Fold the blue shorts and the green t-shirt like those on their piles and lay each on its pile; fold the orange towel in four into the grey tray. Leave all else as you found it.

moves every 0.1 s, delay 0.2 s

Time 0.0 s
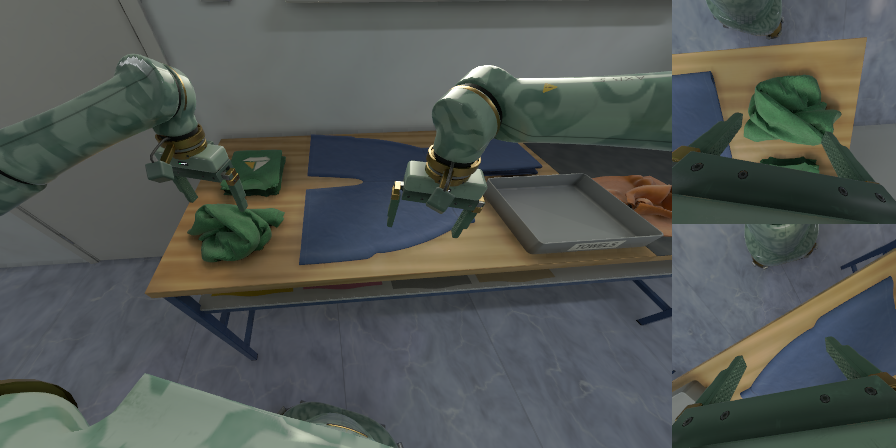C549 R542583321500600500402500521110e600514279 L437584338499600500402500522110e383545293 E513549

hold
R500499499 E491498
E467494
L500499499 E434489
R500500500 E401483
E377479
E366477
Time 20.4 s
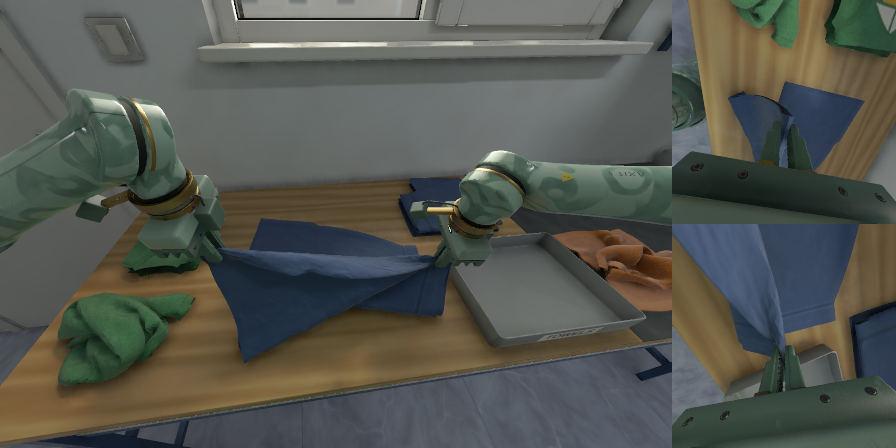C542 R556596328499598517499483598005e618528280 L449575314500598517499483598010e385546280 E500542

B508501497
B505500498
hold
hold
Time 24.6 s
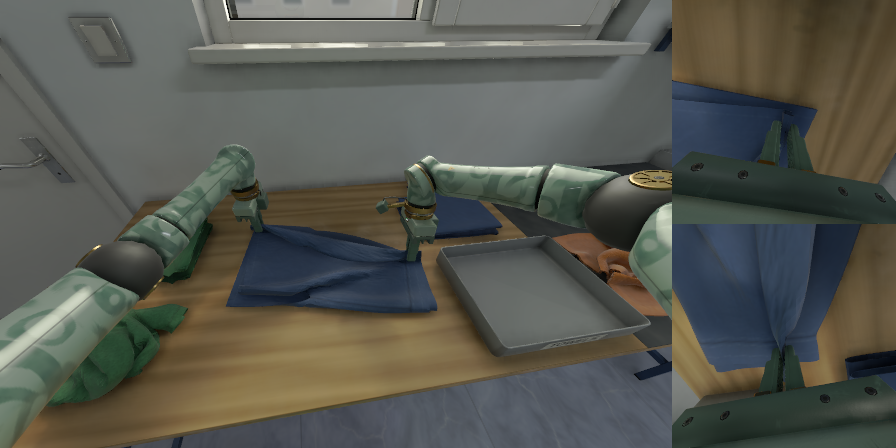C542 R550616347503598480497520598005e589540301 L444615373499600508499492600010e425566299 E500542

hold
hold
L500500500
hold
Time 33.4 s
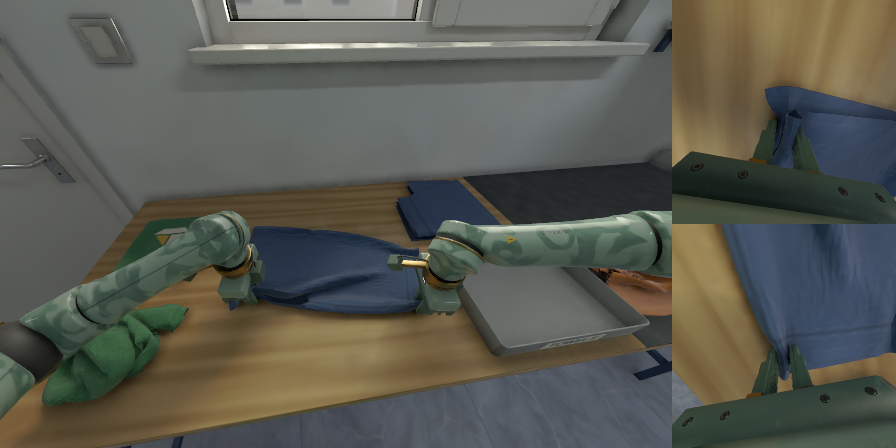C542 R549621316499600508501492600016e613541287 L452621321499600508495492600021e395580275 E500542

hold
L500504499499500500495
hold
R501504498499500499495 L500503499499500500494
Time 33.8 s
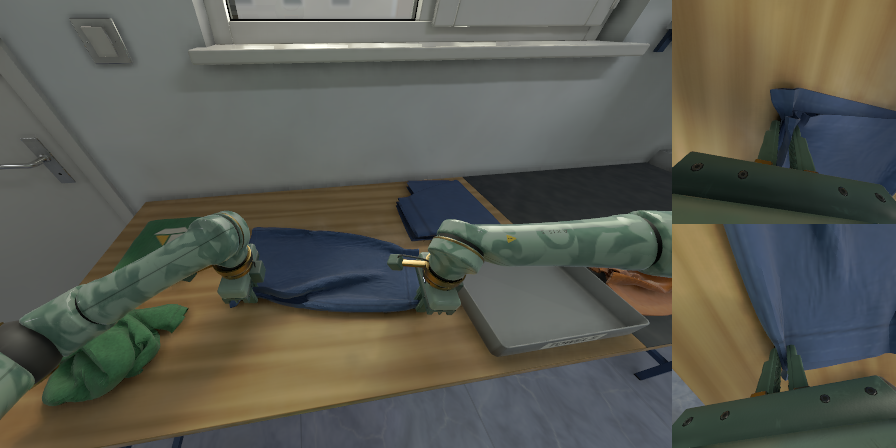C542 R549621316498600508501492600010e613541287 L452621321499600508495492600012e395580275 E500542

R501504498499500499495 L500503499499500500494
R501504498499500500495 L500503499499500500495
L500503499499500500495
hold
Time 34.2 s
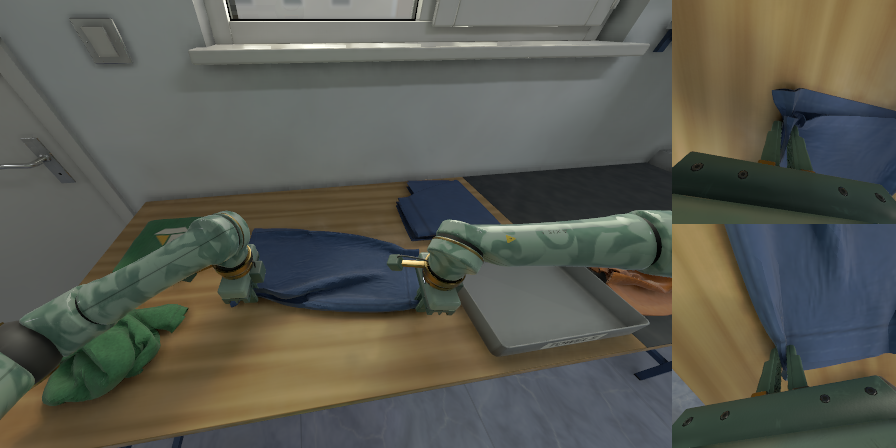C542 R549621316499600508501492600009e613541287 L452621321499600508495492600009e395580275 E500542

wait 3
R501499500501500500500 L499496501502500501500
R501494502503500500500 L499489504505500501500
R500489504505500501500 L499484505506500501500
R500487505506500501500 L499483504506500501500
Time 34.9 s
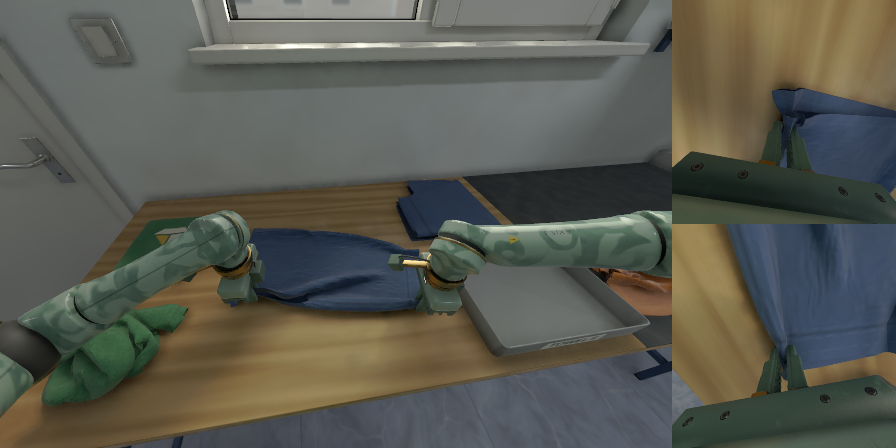C542 R549620316498600510501490600009e614541286 L452620321499600510495490599009e395580275 E500542

R500486505507500501500 L498483504506500501500e499495502
R500485506507500501500 L498481506507500501500e499495503
R499479512509500501500 L498476512509500502500e499492505
R498473518512500501500 L497470518512500502500e500489508
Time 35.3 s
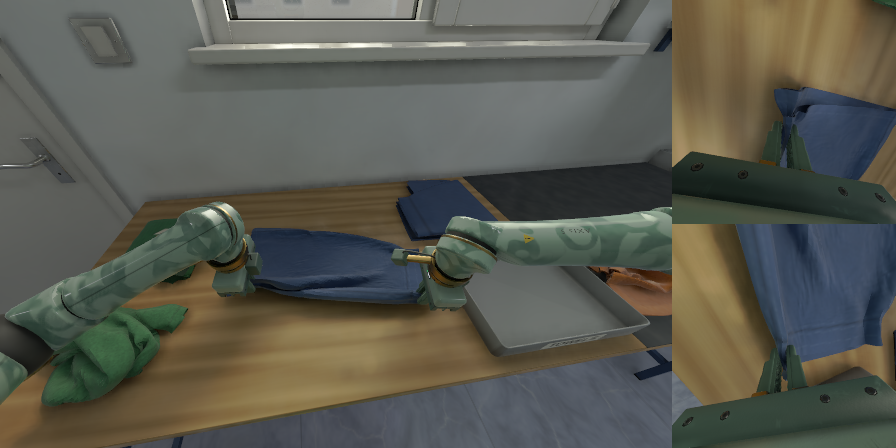C542 R549615318497598519501481598009e615538285 L452613323498598518495482598009e393577276 E500542

R498469522513500501500 L497466521513500502500e500488508
R498469522513500502500 L496466521513500502500e501489508
R497468522513500502500 L496465521513500502500
R497468521513500502500 L496466521514500502500
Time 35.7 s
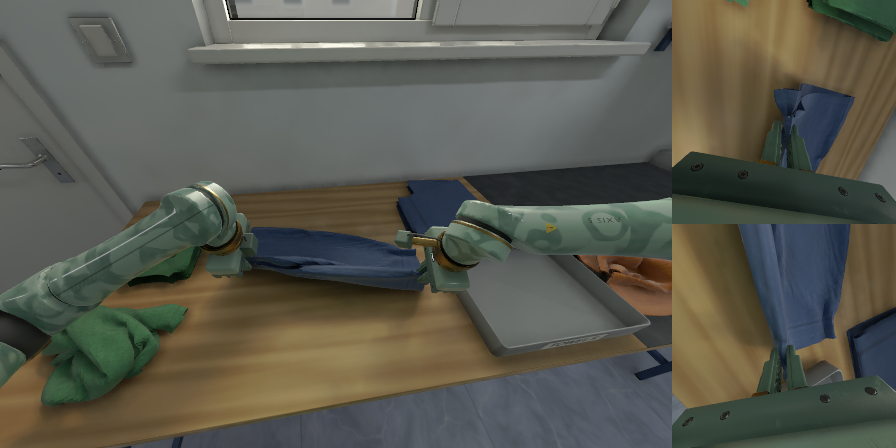C542 R548603326495594535501465594008e617534283 L451600331495594535496465594008e393573279 E500542

R498468521513500502500 L496465521514500502500
R498468521513501502500e501489497 L497465520513500502500
R498467522514501502500e499487498 L497464521513500503500
R497467521513500501500e501490498 L496465520514500503500
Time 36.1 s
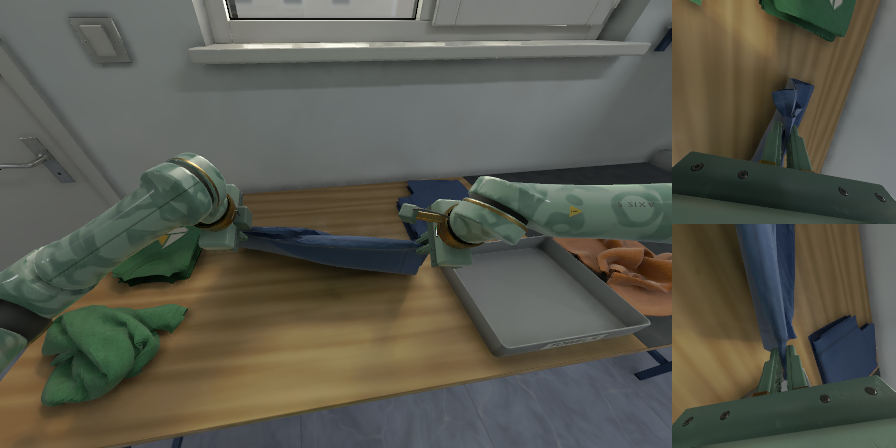C542 R547589335492585552503448586008e618530281 L449585340493585552497448585008e394568282 E500542

R498466518512500501500e500492498 L496465518512500502500
R498464516511500501500 L497463516511500502500
R499463514510500501500 L497462515510500502500e506491509
R499463513509500501500 L497462515510501502500
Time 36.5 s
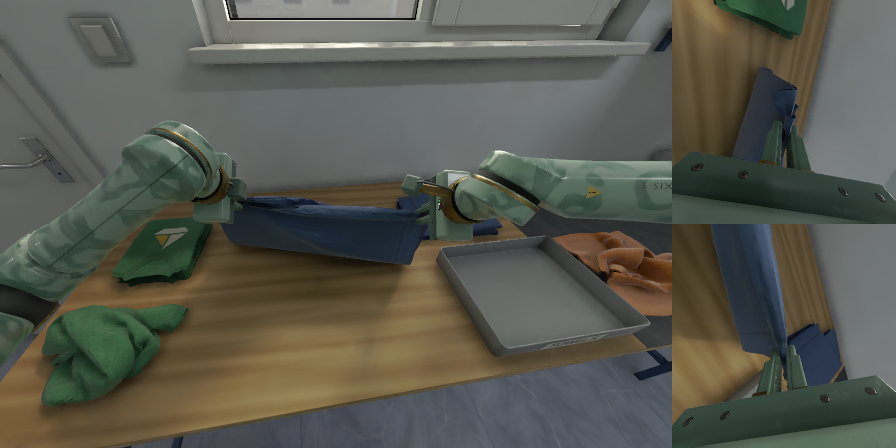C542 R545575344490574566504434575008e618526280 L448570348490575566499434575008e395565285 E500542

R499463514509500501500 L497463515510501502500
R498462514510500501500 L497462514510500503500
R499462513510500501500 L497462514510500503500
R499462513510500501500 L497462514510500502500
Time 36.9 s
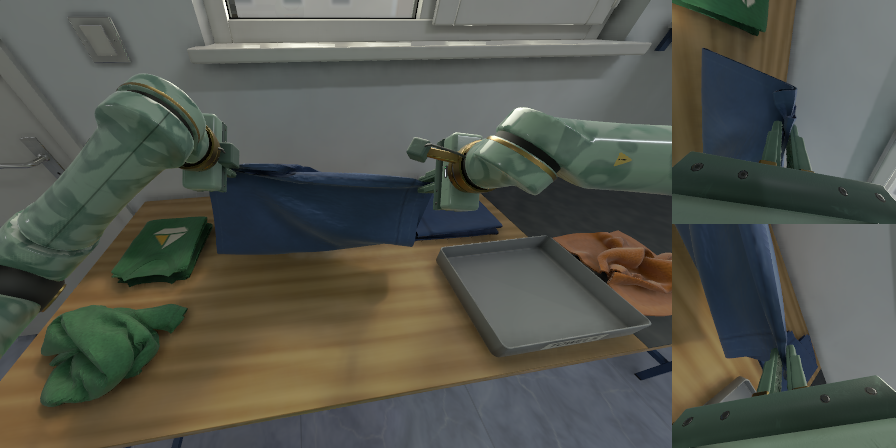C542 R544559350488564576505424565008e617522279 L447554355489565576502424565008e398560289 E500542

R498463513510500501500 L497462514510500502500
R498465512509500501500e496488499 L497465513509500502500
R499477507506500500500 L498478508506500502500
R501491502 L499491503
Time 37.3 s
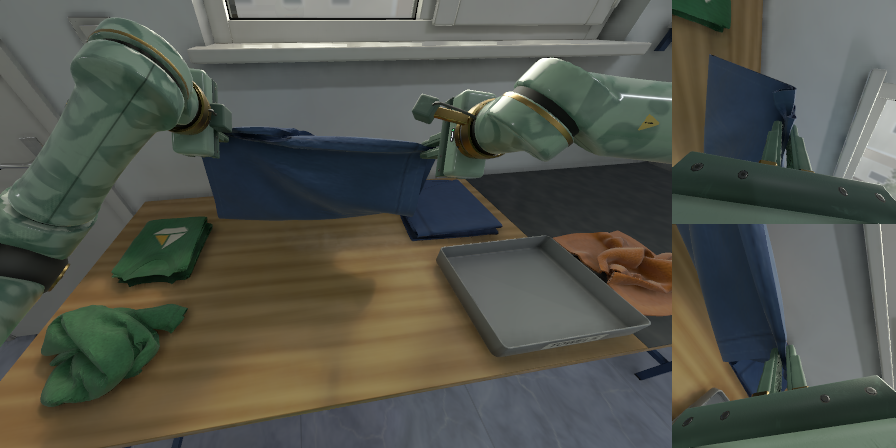C542 R543544356487553584507416554008e617518279 L446538361487554583505416555008e401554292 E500542

L499499500501500500500
hold
hold
hold
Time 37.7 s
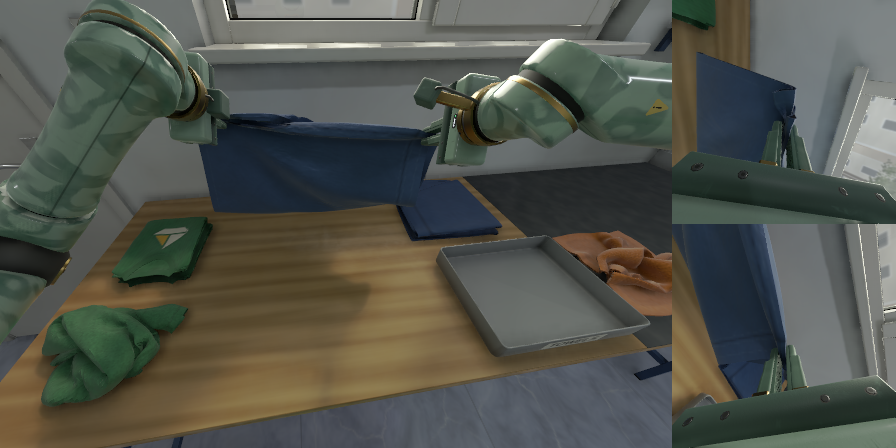C542 R543540358487550586506414551008e616516279 L446535363487550585506414551008e402553293 E500542

hold
hold
hold
hold
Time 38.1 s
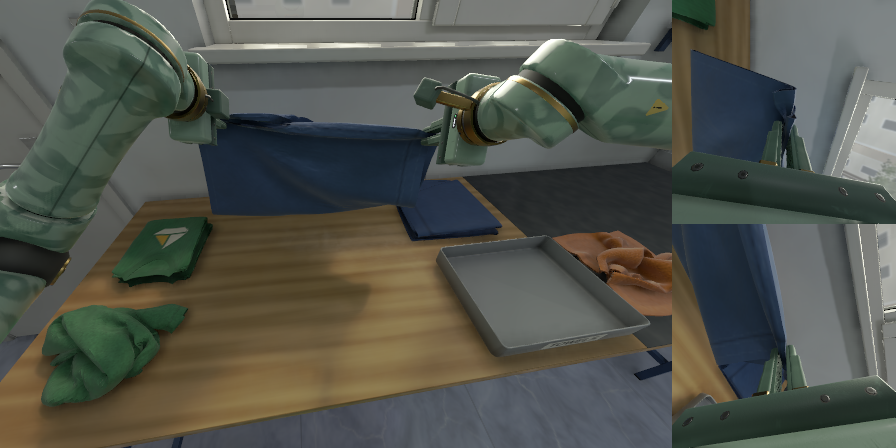C542 R543540358487550586506414551008e616516279 L446535363487550585506414551008e401553293 E500542

hold
hold
hold
hold
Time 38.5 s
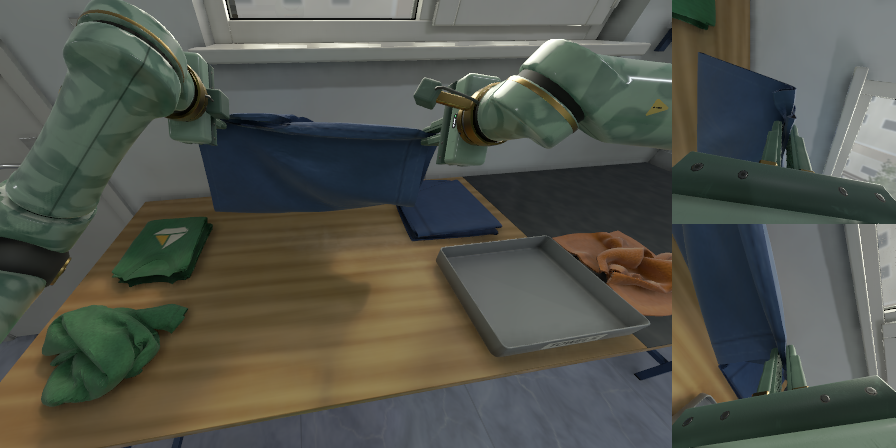C542 R543540358487550586506414551008e616516279 L446535363487550585506414551008e401553293 E500542

hold
hold
hold
hold
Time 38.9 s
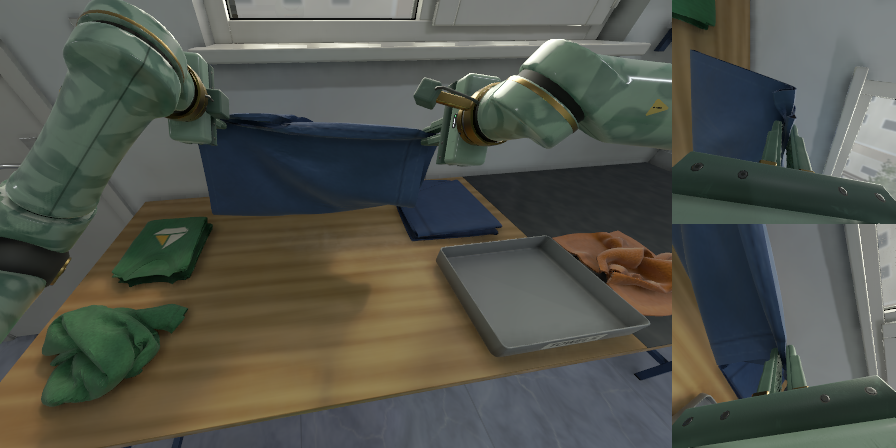C542 R543540358487550586506414551008e616516279 L446535363487550585506414551008e402553293 E500542

hold
hold
hold
hold
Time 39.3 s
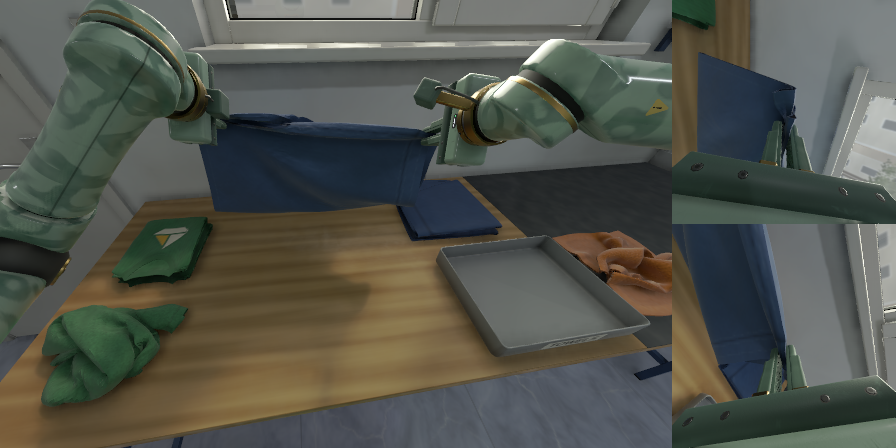C542 R543540358487550586506414551008e616516279 L446535363487550585506414551008e402553293 E500542

hold
hold
hold
hold
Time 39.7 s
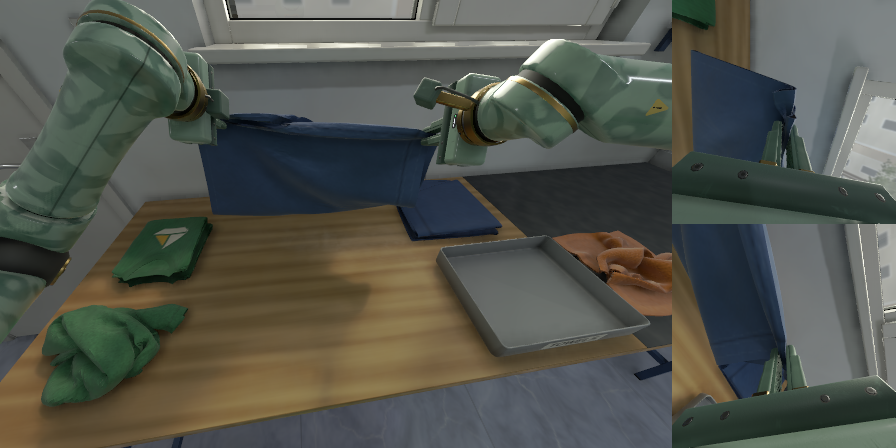C542 R543540358487550586506414551008e616516279 L446535363487550585506414551008e402553293 E500542

hold
hold
hold
hold
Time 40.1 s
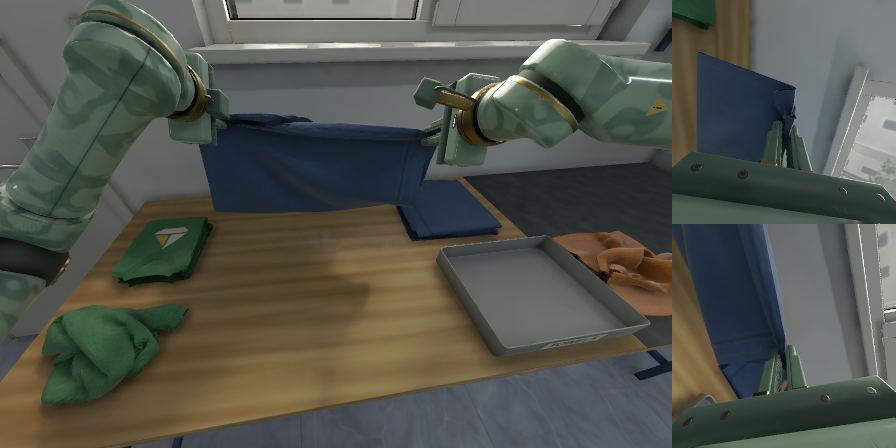C542 R543540358487550586506414551008e616516279 L446535363487550585506414551008e402553293 E500542

hold
hold
hold
B500498500
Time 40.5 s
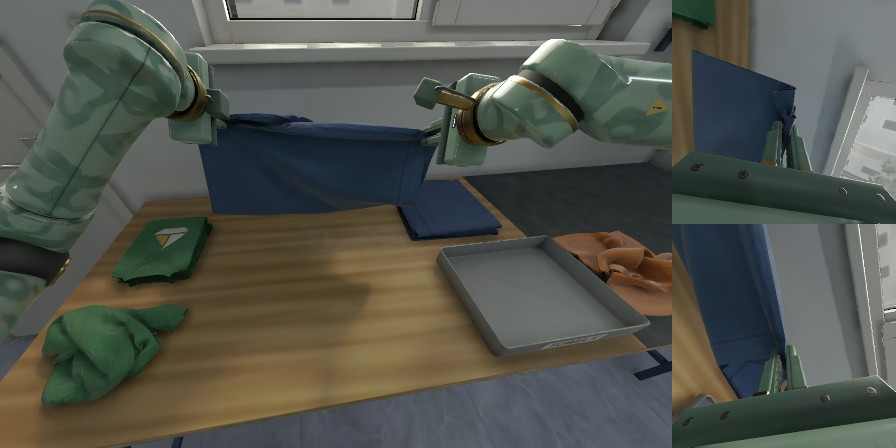C542 R543540358487550586506414551008e616516279 L446535363487550585506414551008e402553293 E500542

B501492500
B503484500
B504477500
B504470501
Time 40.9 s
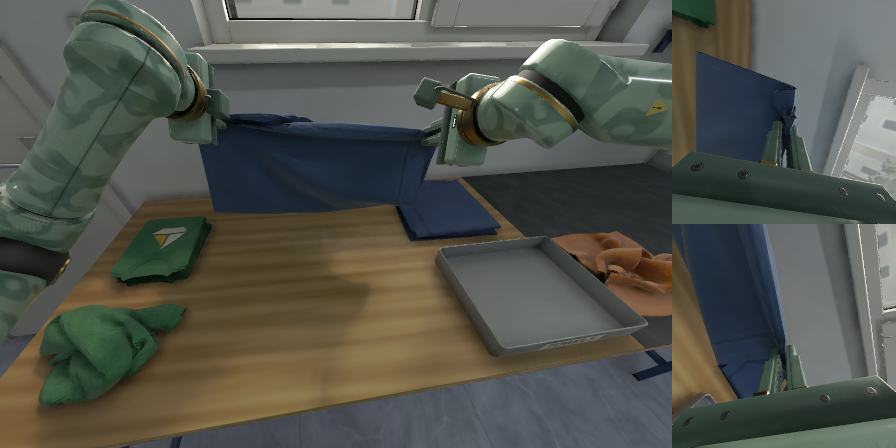C542 R543540358487550586506414551008e616516279 L446535363487550585506414551008e401553293 E500542

B505463501
B507457501
B508451501
B508446501
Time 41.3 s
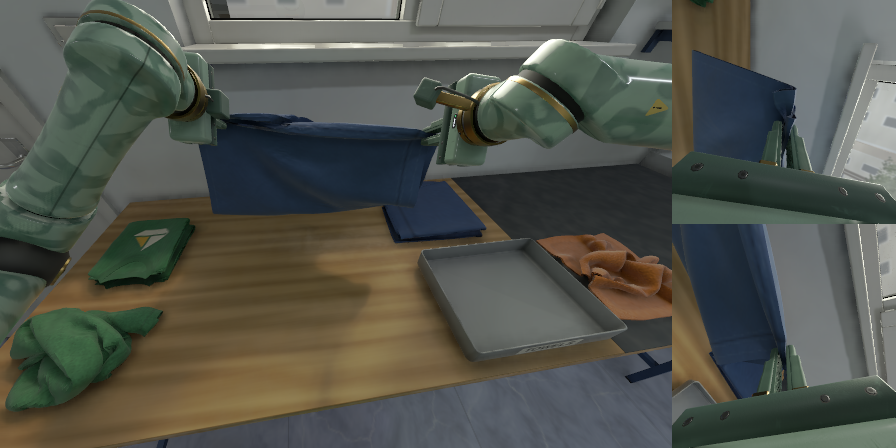C542 R543540358487550586506414551008e614516279 L446535363487550586506414551008e400553293 E500542

B509442501
B510438501
B510435501
B510432501
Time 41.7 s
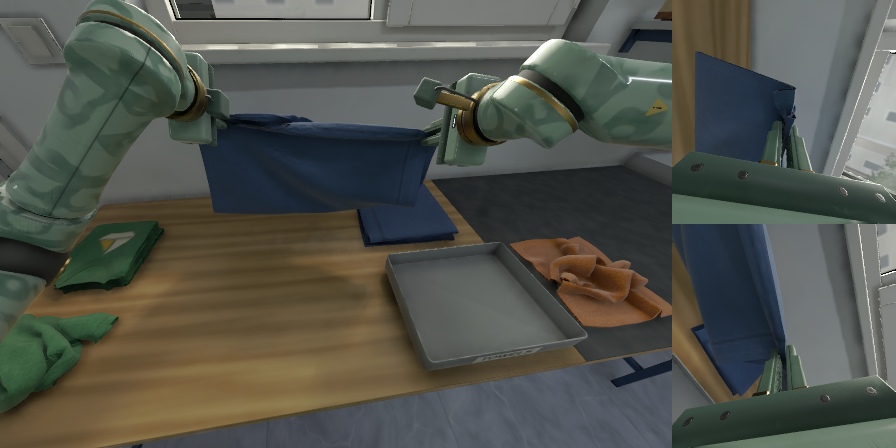C542 R543540358487550586506414551008e613516279 L446535363487550585506414551008e398553293 E500542

B510431501
B511430501
B511430501
B511432501
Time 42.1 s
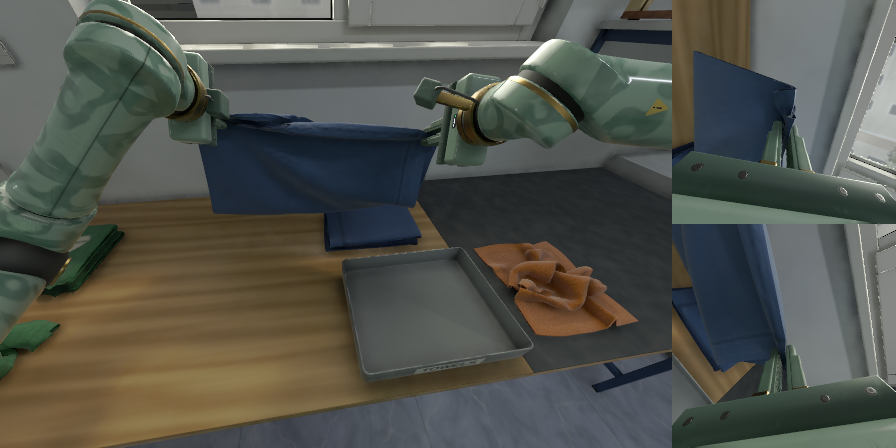C542 R543540358487550586506414551008e612516278 L446535363487550585506414551008e398553293 E500542

B510434501
B510435501
B509438501
B509443501
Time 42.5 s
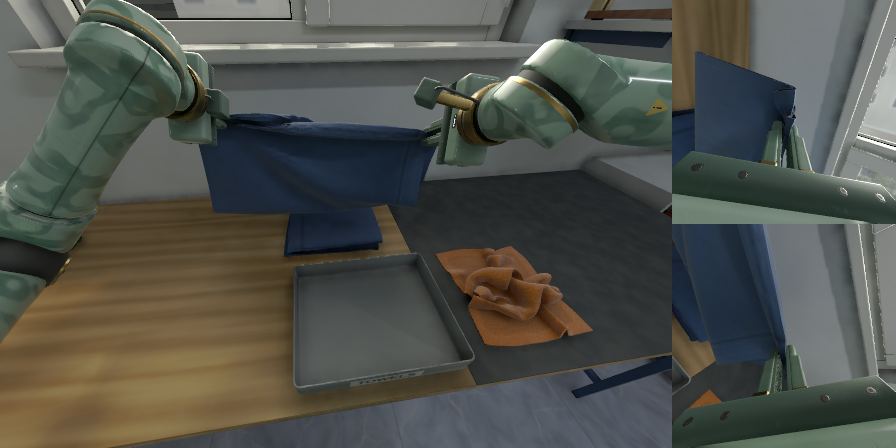C542 R543540358487550586506414551008e613516278 L446535363487550585506414551008e398553293 E500542

B508448501
B507454501
B506459501
B505466500
